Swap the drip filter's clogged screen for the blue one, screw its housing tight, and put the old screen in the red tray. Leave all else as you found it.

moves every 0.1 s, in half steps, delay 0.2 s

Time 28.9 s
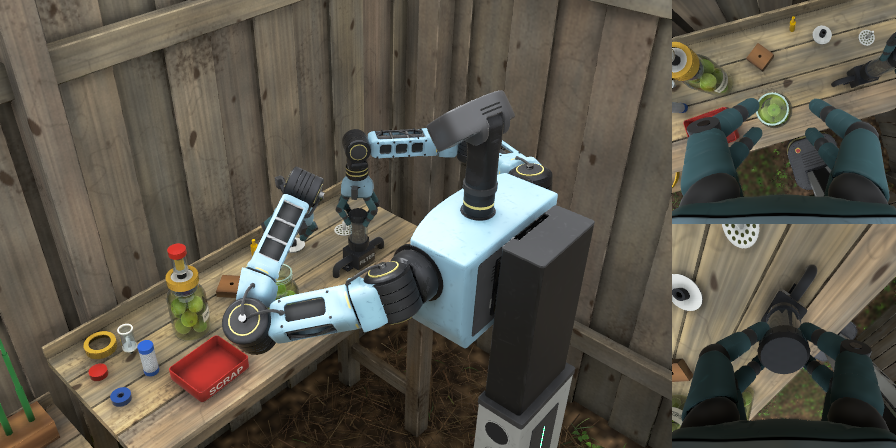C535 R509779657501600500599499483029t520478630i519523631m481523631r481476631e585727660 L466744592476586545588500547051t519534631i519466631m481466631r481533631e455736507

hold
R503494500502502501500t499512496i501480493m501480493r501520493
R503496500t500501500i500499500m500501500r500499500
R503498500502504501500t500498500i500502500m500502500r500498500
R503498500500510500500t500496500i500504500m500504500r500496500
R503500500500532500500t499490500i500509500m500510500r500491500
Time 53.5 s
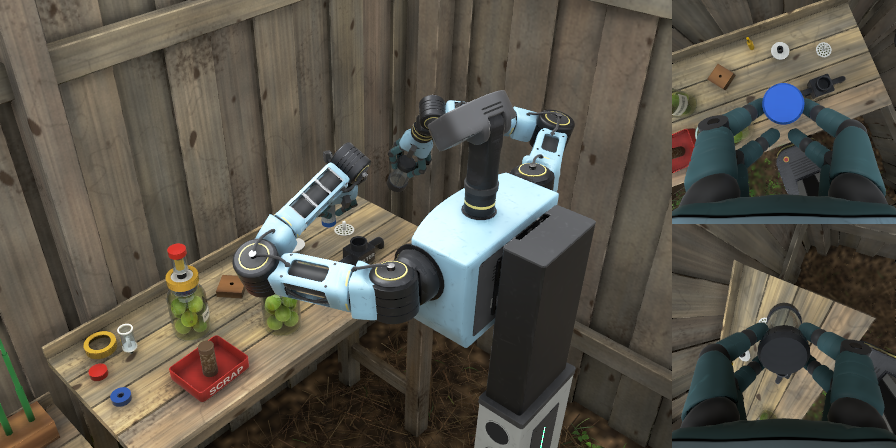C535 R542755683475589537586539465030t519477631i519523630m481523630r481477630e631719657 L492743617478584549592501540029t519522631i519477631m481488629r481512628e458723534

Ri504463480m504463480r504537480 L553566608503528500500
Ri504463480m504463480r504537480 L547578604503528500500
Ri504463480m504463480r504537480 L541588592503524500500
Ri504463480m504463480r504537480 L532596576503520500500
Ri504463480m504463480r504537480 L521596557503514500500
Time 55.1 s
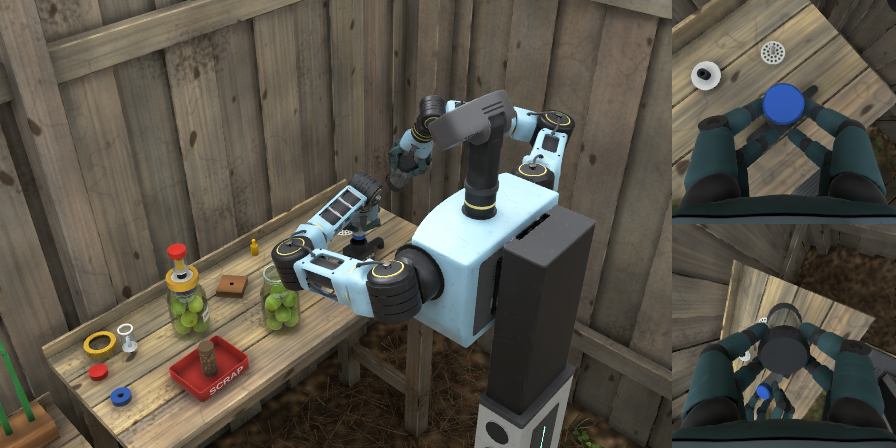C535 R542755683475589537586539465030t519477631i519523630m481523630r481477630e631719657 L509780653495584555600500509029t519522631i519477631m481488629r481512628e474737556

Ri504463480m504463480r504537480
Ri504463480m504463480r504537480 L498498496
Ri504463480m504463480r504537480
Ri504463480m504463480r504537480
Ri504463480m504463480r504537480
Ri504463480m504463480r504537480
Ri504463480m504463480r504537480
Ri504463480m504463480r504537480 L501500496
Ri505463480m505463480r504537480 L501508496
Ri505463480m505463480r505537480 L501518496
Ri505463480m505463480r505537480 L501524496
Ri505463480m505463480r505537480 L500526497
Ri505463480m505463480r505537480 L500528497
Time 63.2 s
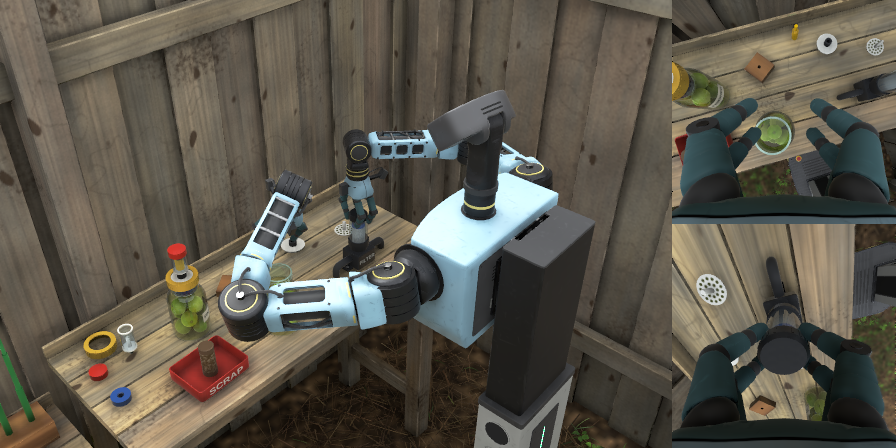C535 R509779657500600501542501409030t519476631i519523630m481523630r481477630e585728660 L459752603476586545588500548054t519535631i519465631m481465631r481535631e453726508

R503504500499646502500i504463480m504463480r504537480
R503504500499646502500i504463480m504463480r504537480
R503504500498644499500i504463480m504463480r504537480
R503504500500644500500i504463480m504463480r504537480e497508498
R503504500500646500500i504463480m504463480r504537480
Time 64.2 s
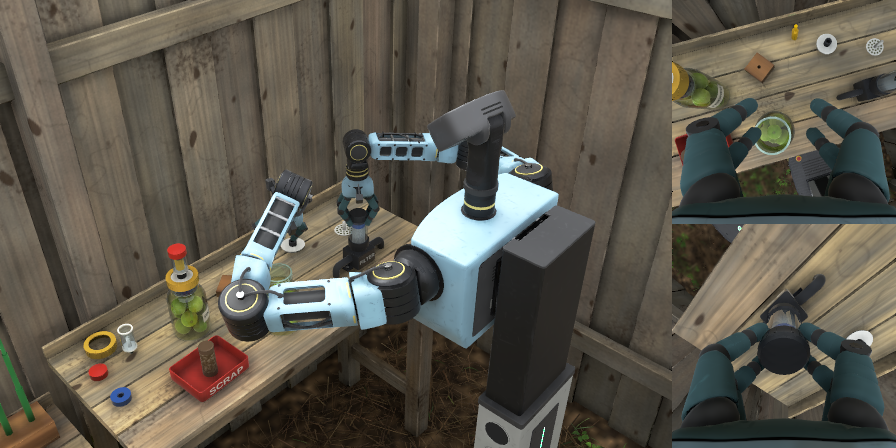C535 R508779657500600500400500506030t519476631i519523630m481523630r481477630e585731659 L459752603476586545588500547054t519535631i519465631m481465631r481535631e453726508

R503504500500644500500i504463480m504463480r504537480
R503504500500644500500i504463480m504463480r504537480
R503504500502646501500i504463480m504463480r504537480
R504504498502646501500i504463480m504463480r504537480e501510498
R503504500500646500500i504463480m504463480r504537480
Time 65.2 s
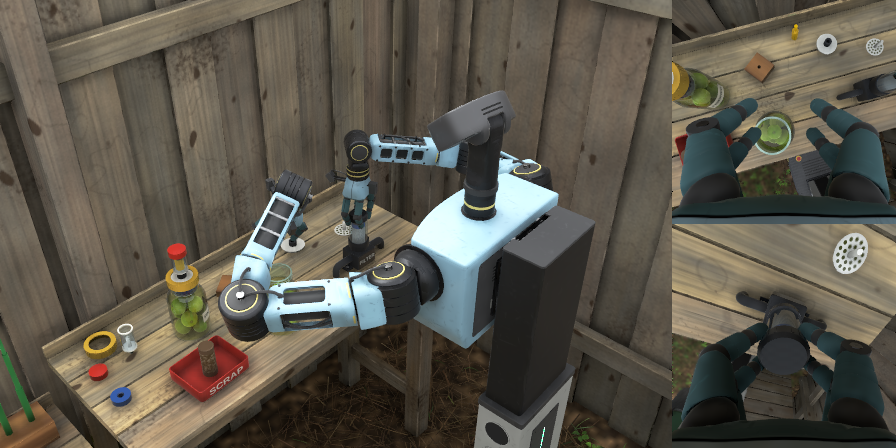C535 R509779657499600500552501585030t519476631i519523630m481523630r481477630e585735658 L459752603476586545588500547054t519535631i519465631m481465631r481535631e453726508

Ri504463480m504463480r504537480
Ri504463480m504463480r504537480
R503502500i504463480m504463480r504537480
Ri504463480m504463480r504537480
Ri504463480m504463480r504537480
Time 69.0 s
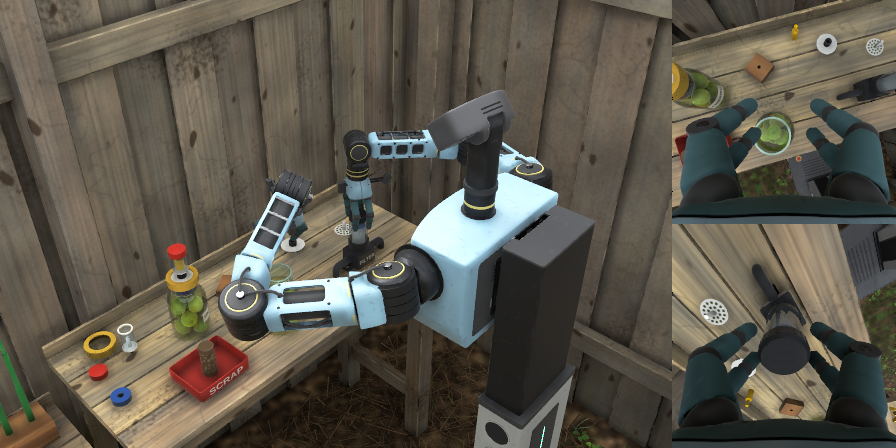C535 R509779657500600500524500403054t519465631i519535631m481535631r481465631e585728660 L459752603476586545588500547054t519535631i519465631m481465631r481535631e453726508

hold
R501500498500504500500t500505500i500495500m500495500r500505500
R501500498500504500500t500505500i500495500m500494500r500505500
R501500498500504500500t500505500i500494500m500495500r500505500
R501498498500508500500t500505500i500494499m500494499r500505500
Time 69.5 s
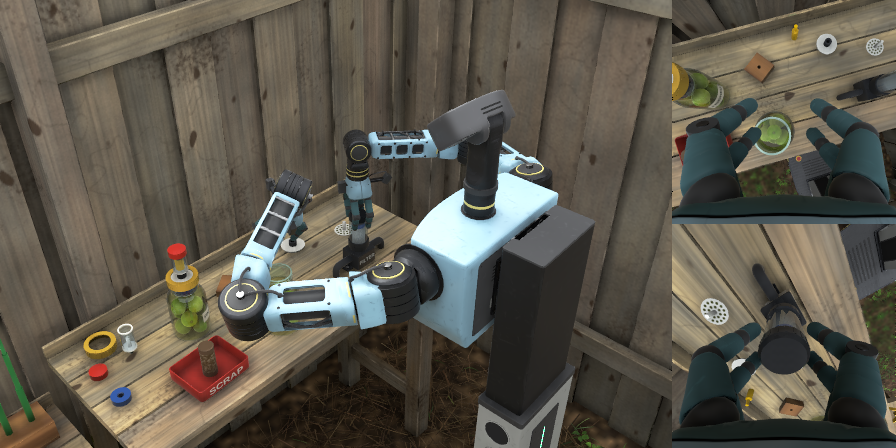C535 R509779657500600500524500403047t519469631i519532632m481531631r481468631e585728660 L459752603476586545588500547054t519535631i519465631m481465631r481535631e453726508

R503498500500526500500t500505500i500494499m500494499r500505500
R503500500500550500500t500505500i500494500m500494500r500505500
R503500500500586500500t500504499i500493498m500493498r500507498
R503500500500618500500t500514495i500477492m500477492r500522492
R503502500500638500500t500523491i500464483m500464483r500535484
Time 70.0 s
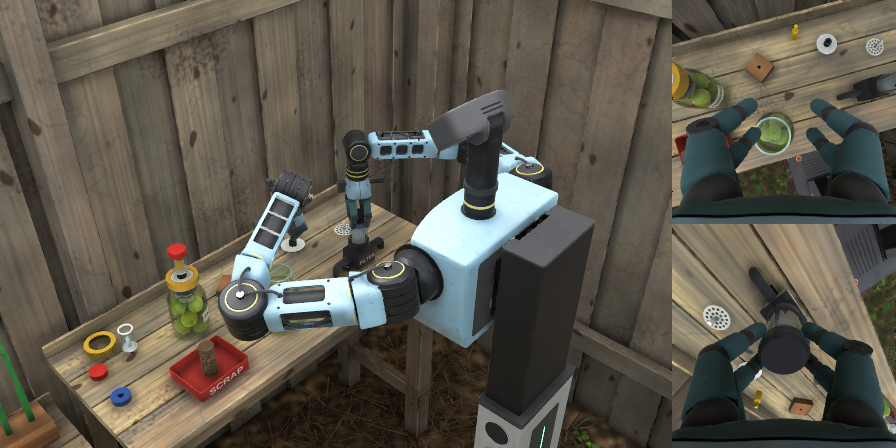C535 R509779657500600500510500401035t519475631i519526631m481526631r481474631e585728660 L459752603476586545588500547054t519535631i519465631m481465631r481535631e453726508

R503502500500648500500t500525489i500461480m500461480r500538481e494506498
R501500498500652500500r500537481
R502500497500652500500
R504500498500652500500
R503500500500652500500e497508498
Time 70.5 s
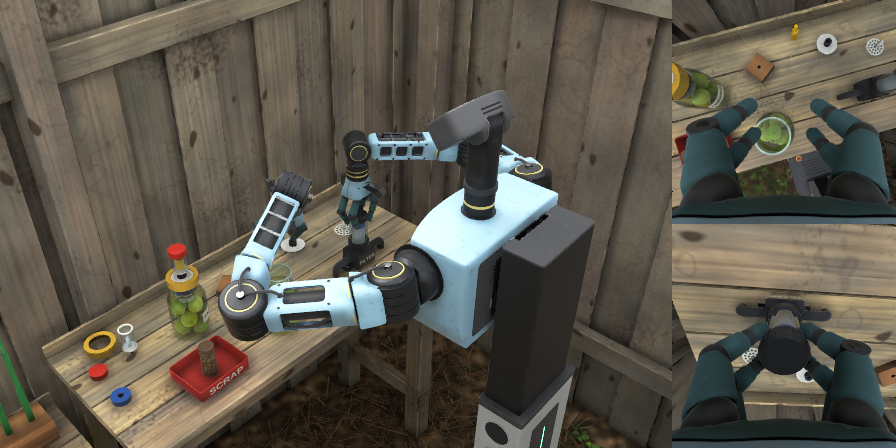C535 R509780657500600500426500433030t520477630i519524631m481523631r481477631e585730659 L459752603476586545588500548054t519535631i519465631m481465631r481535631e453726508

R501500498500652500500
R501500498500652500500
R501500498500652500500
R503500500500652500500e497508498
R501500498499654502500
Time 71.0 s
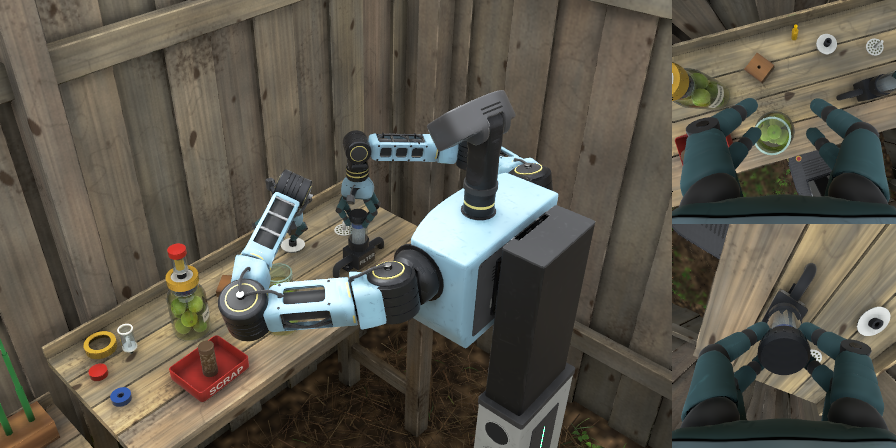C535 R509780657500600500406500534030t520478630i519524631m481523631r481477630e585732659 L459752603476586545588500547054t519535631i519465631m481465631r481535631e453726508

R503500500499654502500
R503500500499652502500
R501500498500652500500e500508497
R501500498500652500500
R503500500500652500500
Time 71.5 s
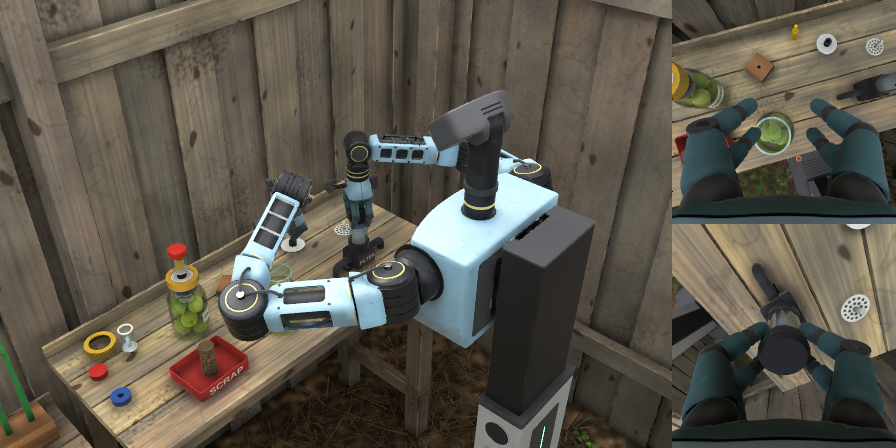C535 R509780657500600500487500599030t520477630i519524631m481523631r481477630e585735658 L459752603476586545588500547054t519535631i519465631m481465631r481535631e453726508

R503500500500652500500
R503500500500644500500
R503500500500604500500
R503500500502558501500
hold
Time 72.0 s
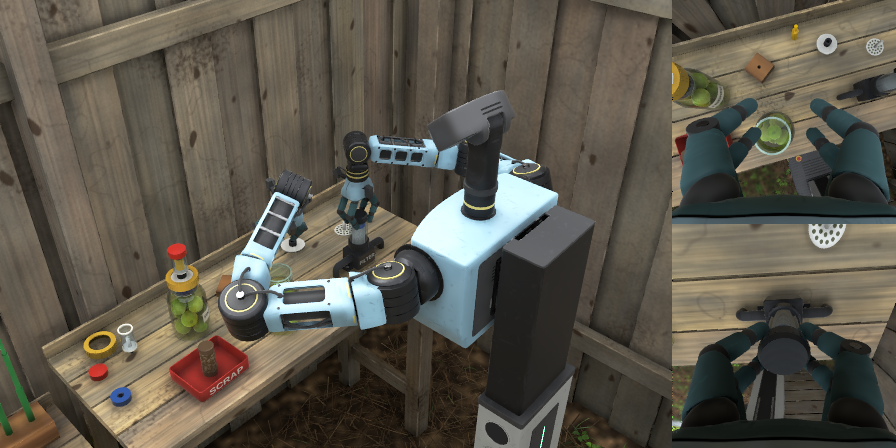C535 R509780657500600500581500559030t520478630i519524631m481523631r481477631e584737658 L459752603476586545588500547054t519535631i519465631m481465631r481535631e453726508

hold
hold
R503500500499500502500
hold
hold
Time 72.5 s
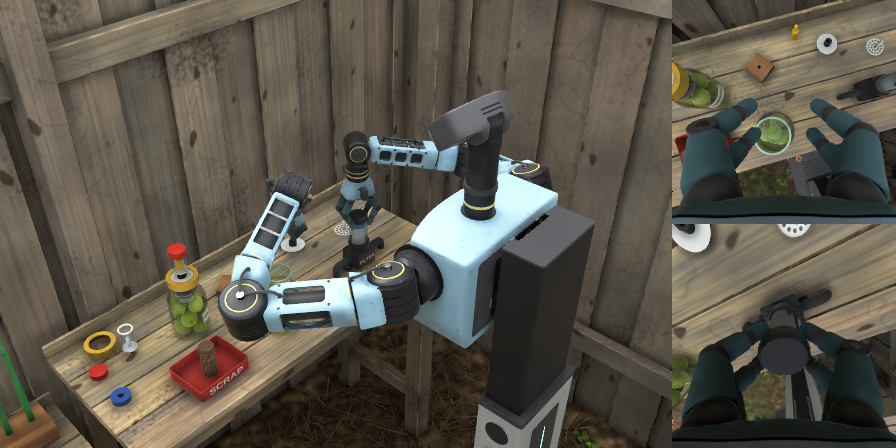C535 R509780657500600500593500537030t520478630i519524631m481523631r481477630e584738657 L459752603476586545588500547054t519535631i519465631m481465631r481535631e453726508

R503498500t499512497i501479493m501480493r501520493
R503498500500498500500t500501500i500501500m500501500r500501500e499492502
R503496500500496500500t500498500i500502500m500502500r500498500
R503498500500492500500t500496500i500504500m500504500r500496500
R503498500502470501500t500490500i500510500m500510500r500491500
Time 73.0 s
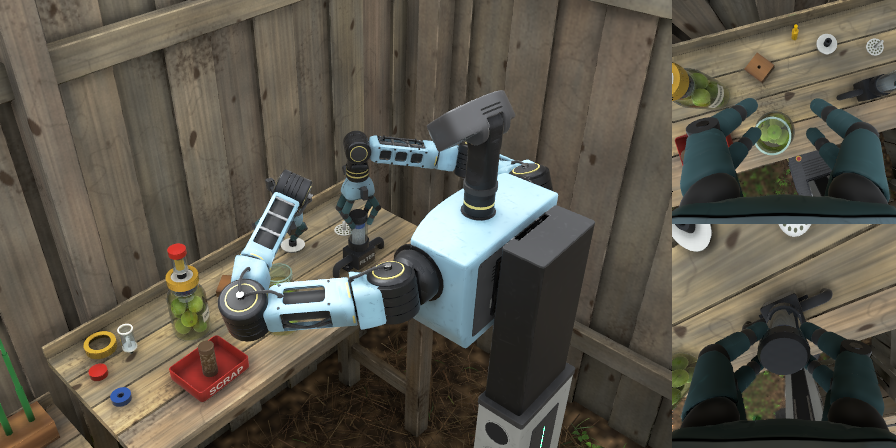C535 R509780657500600500593500537033t520476630i519525631m481525631r481475631e584738657 L459752603476586545588500547054t519535631i519465631m481465631r481535631e453726508

R501498498502440501500t499489500i500511500m500511500r500490500
R501498498500404500500i500507500m500508500
R501498498500378500500t499497501m500503500r500496500
R501498498500360500500r500499500
R503500500500352500500e502484504
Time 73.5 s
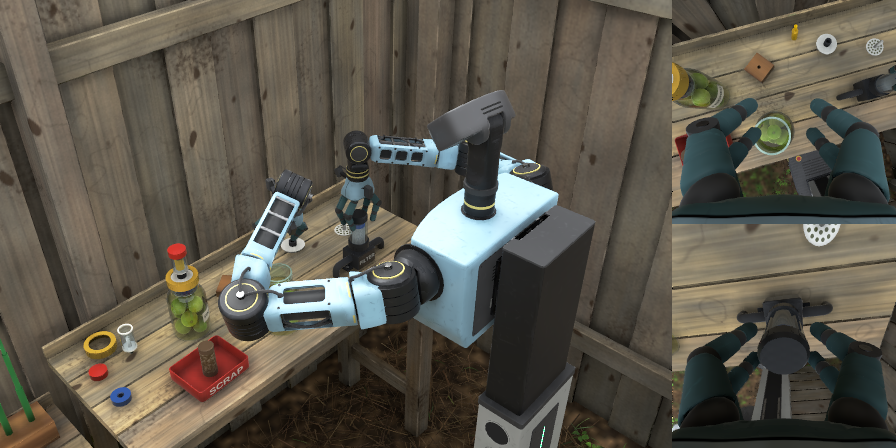C535 R509780657500600500578500562054t519465630i519535631m481535631r481466631e585737658 L459752603476586545588500547054t519535631i519465631m481465631r481535631e453726508

R503500500500350500500
R503498500500350500500
R501498498500350500500
R501498498500350500500
R501500498500350500500e496488502
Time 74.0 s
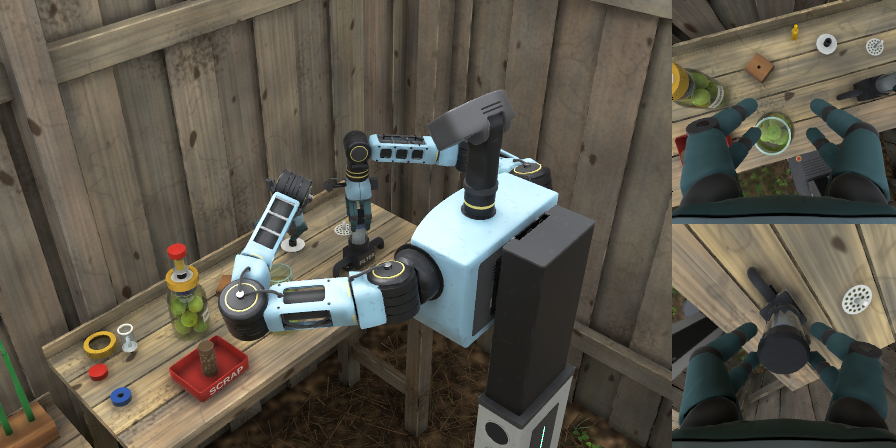C535 R509780657500600500477500597054t519465631i519535631m481535631r481465631e585734659 L459752603476586545588500547054t519535631i519465631m481465631r481535631e453726508

R503500500500350500500
R503498500500348500500
R504498498500348500500
R501498498500348500500
R501498498500350500500e494488501
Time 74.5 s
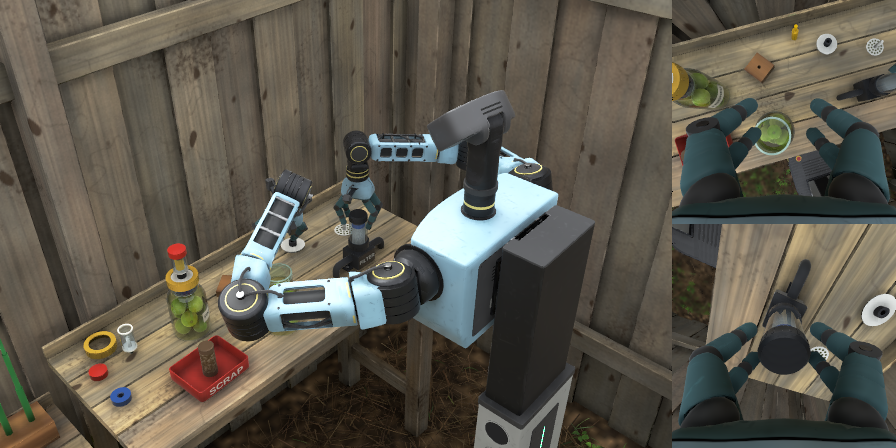C535 R509780657500600500403500526054t519465631i519535631m481535631r481465631e585732659 L459752603476586545588500548054t519535631i519465631m481465631r481535631e453726508

R501500498500350500500
R501500498500350500500
R503498500500350500500
R503498500501350498500
R503498500501350498500e497488500
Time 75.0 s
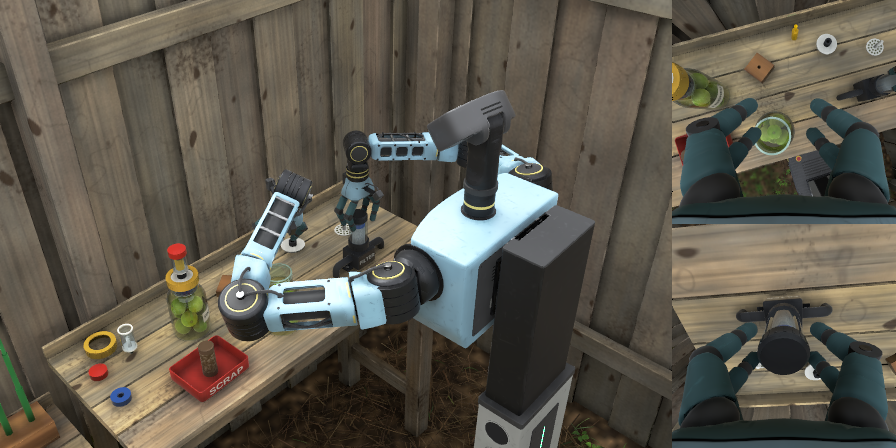C535 R508780657500600500432500427054t519465631i519535631m481535631r481465631e585730659 L459752603476586545588500547054t519535631i519465631m481465631r481535631e453726508

R501500498500356500500
R501498498500396500500
hold
hold
hold
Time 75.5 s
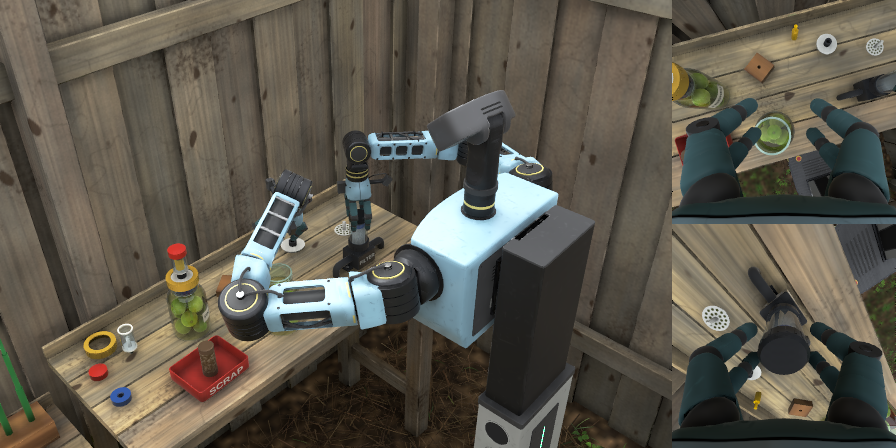C535 R509780657500600500515500401054t519465631i519535631m481535631r481465631e585729660 L459752603476586545588500547054t519535631i519465631m481465631r481535631e453726508

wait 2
Rt500505500i500495500m500495500r500505500
R503500500500502500500
Rt500505500i500495500m500495500r500505500
R503500500500504500500t500506500i500495500m500495500r500505500
R501498498500504500500t500506500i500495500m500495500r500505500
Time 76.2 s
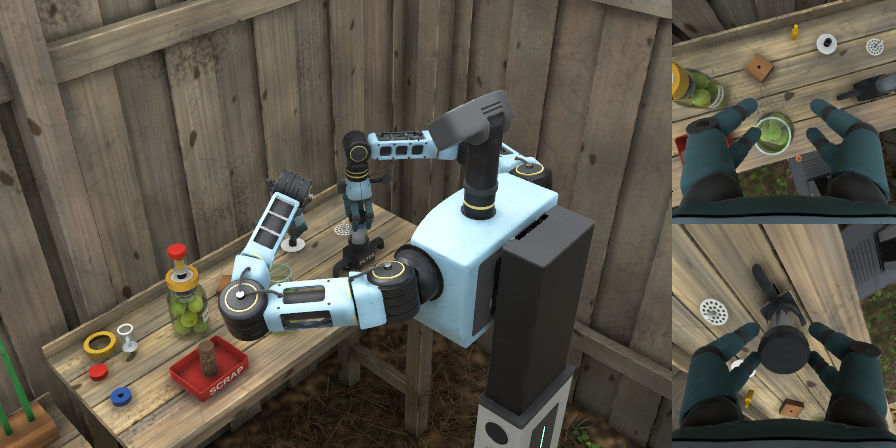C535 R509780657500600500523500403048t519468631i519532631m481532631r481467631e585729660 L459752603476586545588500547054t519535631i519465631m481465631r481535631e453726508

R501498498500508500500t500506500i500495500m500495500r500505500
R501500498500526500500t500506500i500495500m500495500r500505500
R502500497502550501500t500501500i500495500m500499500r500505500
R502500497502586501500t500503499i500498500m500498500r500501500
R502502497500618500500t500512496i500483495m500483495r500516495e498504499
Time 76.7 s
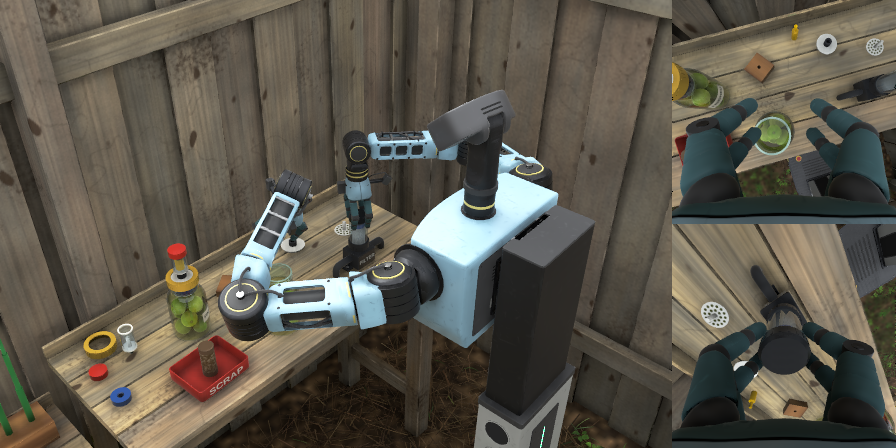C535 R509780657501600500518500402036t519475632i519527631m481527631r481473631e585729660 L459752603476586545588500547054t519535631i519465631m481465631r481535631e453726508

R501502498499638502500t500523491i500470487m500468487r500530487
R501502498500648500500t500528488i500461480m500460480r500539480
R501500498500652500500
R501500498500652500500t499525489i500463481
R503500500500652500500m500463481e498504499
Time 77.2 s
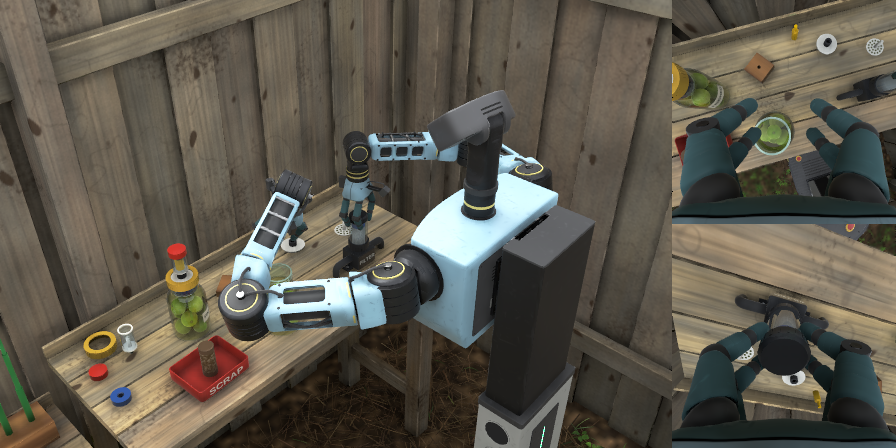C535 R509780657500600500442500418029t520478630i519523631m481524631r481476630e585730659 L459752603476586545588500547054t519535631i519465631m481465631r481535631e453726508

R503500500500652500500
R503500500500652500500
R501500498500652500500
R503500500500652500500
R503500500500652500500
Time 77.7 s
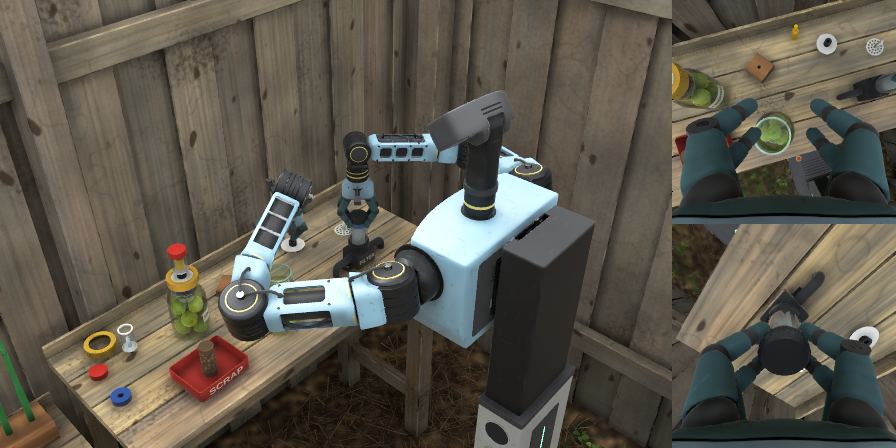C535 R509781657500600500401500513029t520478630i519523631m481524631r481477630e585732659 L459752603476586545588500548054t519535631i519465631m481465631r481535631e453726508

R503500500500654500500e497508498
R503500500500654500500
R503500500500652500500
R503500500500652500500
R503500500500652500500e498510496
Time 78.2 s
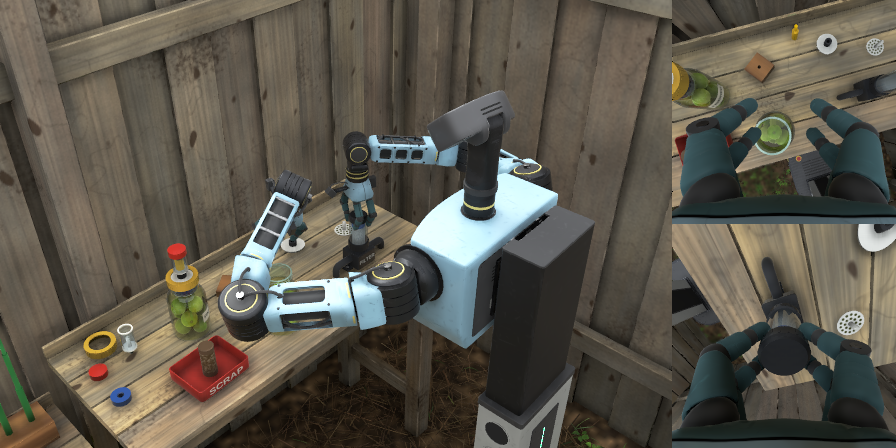C535 R509781657500600500466500594029t520478630i519523631m481524631r481477630e585734659 L459752603476586545588500548054t519535631i519465631m481465631r481535631e453726508

R503500500500652500500
R503500500502652501500
R503500500502644501500
R503500500500604500500
R503500500500558500500
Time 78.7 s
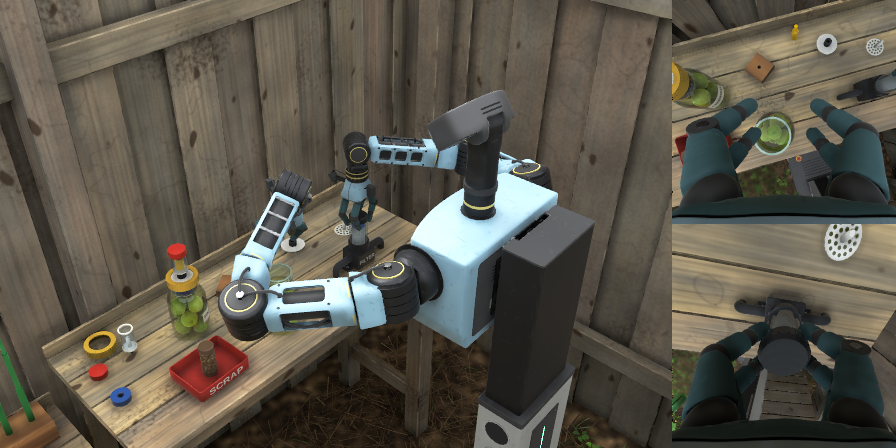C535 R508781657500600500567500574029t520478630i519523631m481524631r481477630e585736658 L459752603476586545588500547054t519535631i519465631m481465631r481535631e453726508

hold
hold
hold
hold
R504498498t499513496i501480493m501480493r501520493
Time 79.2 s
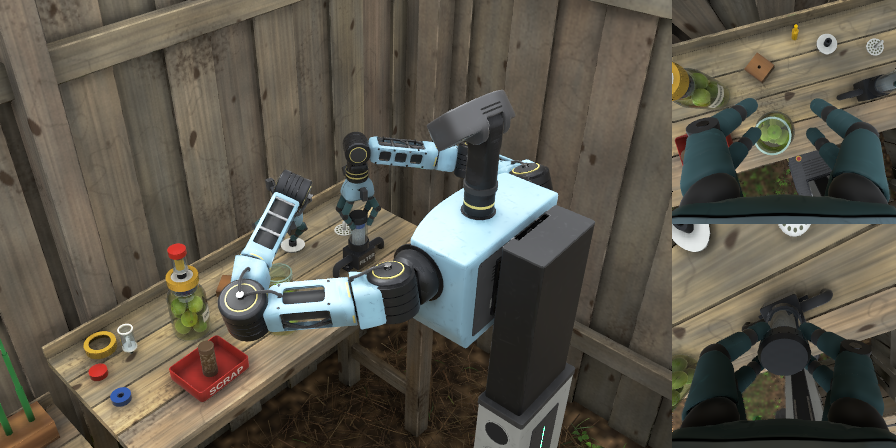C535 R508781657500600500593500537029t520478630i519523631m481524631r481477630e584738657 L459752603476586545588500547054t519535631i519465631m481465631r481535631e453726508

R504496498499498502500t500499500i500499500m500499500r500499500
R504496498499496502500t500498500i500502500m500502500r500498500
R504496498500492500500t500497500i500504500m500504500r500496500
R501498498502470501500t500490500i500510500m500510500r500491500e498488503
R501498498502442501500t499489500i500511500m500511500r500490500
R501498498500406500500t499490500i500508500m500507500r500492500
R503498500500382500500t499496500r500497500
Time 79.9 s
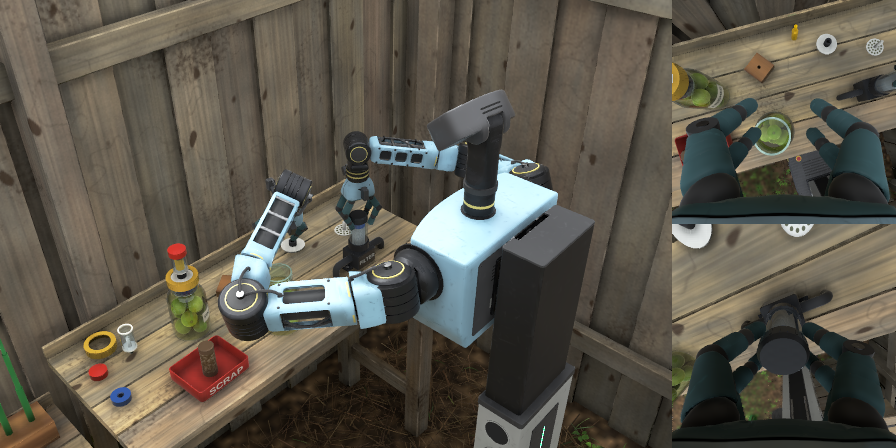C535 R509781657500600500591500542039t520473631i519528631m481529631r481471631e584738658 L459752603476586545588500547054t519535631i519465631m481465631r481535631e453726508

R503498500500366500500t499500500i500501500
R503500500500360500500
R501500498500358500500
R501500498500358500500e498484503
R501498498500358500500
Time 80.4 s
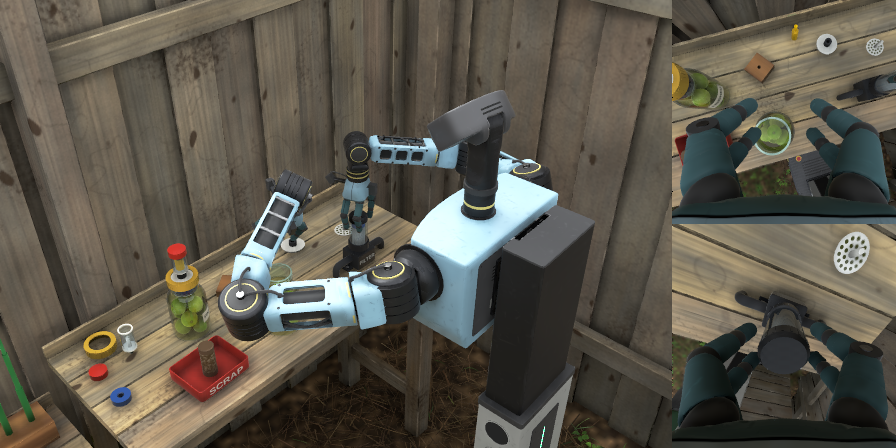C535 R509780657500600500533500594054t519464631i519535631m481535631r481465631e585736658 L459752603476586545588500547054t519535631i519465631m481465631r481535631e453726508

R503498500500356500500
R503498500500356500500
R501498498500356500500
R501498498500358500500
R501500498500358500500e499488502
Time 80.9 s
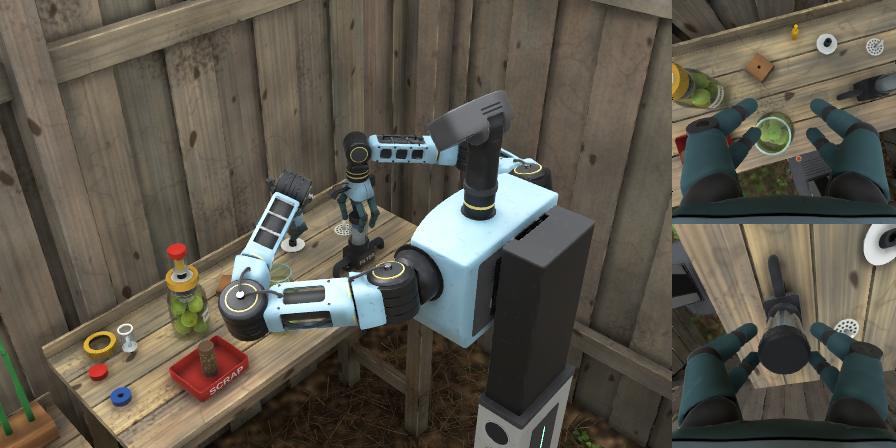C535 R509781657500600500436500577054t518465631i519535631m481535631r481465631e585733659 L459752603476586545588500547054t519535631i519465631m481465631r481535631e453726508

R503500500500358500500
R503498500500358500500
R503498500500356500500
R501498498500356500500
R501500498501356498500
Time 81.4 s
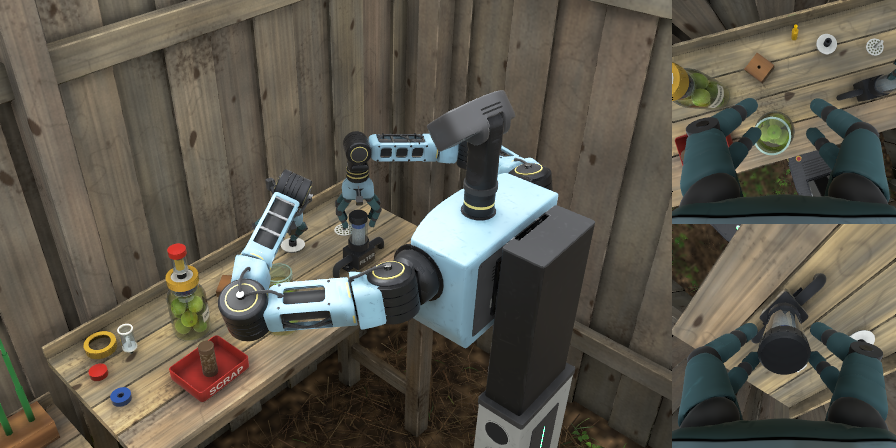C535 R509781657500600500401500487054t518465631i519535631m481535631r481465631e585731659 L459752603476586545588500547054t519535631i519465631m481465631r481535631e453726508

R501500498501358498500e497488500
R501500498500358500500
R503498500500358500500
R503498500500358500500
R504498498500356500500
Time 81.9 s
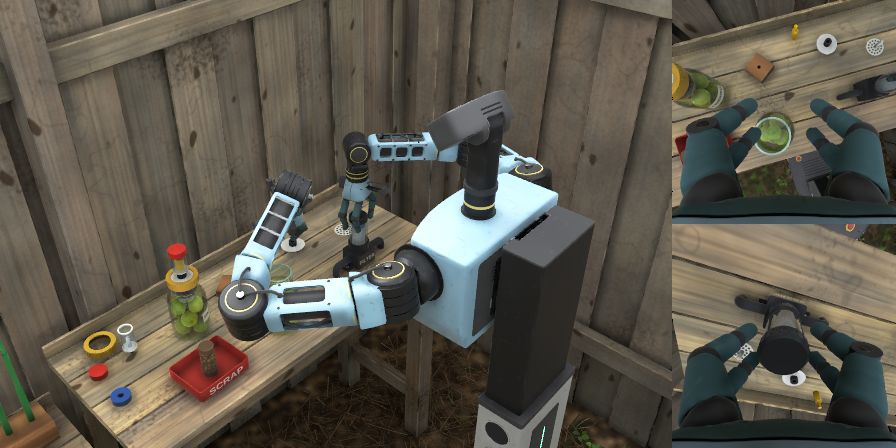C535 R508781657500600500451500413054t518465631i519535631m481535631r481465631e585730659 L459752603476586545588500547054t519535631i519465631m481465631r481535631e453726508

R502500497500356500500
R501500498500364500500e497490500
R501498498500402500500
hold
R503498500
